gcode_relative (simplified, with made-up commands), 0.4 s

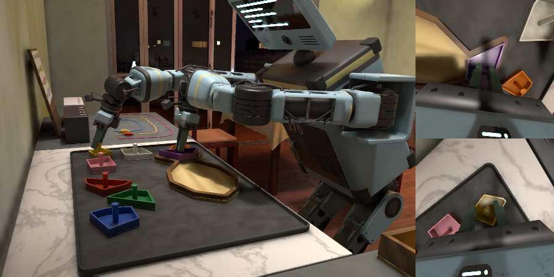R 764 -255 55, 36 -12 -92, -35 -94 -1, 38. L 506 -119 60, 22 1 -98, 4 -100 0, 15. Camera 809 984 379, -33 -91 -25, -94 34 2

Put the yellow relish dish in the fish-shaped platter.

T1 G91 G1 X0.0 Y0.0 Z-6.5
T2 G91 G1 X0.8 Y-0.4 Z-6.6 A0.0 B0.0 C0.0 S0.3
